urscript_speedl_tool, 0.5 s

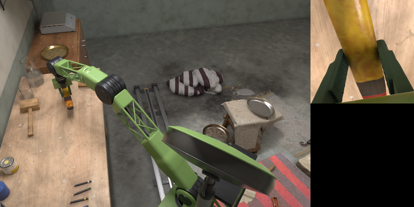R -594 1105 1236, 1 100 0, 91 -1 42, 44. Base. Camera 2013, 0 69 72, 100 0 0

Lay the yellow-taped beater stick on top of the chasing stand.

speedl(in_tool([0.000, 0.000, 0.000, 0.00, 0.00, 0.00]), a=5)
rq_move(172)
set_base([0.019, -0.016, -0.342])
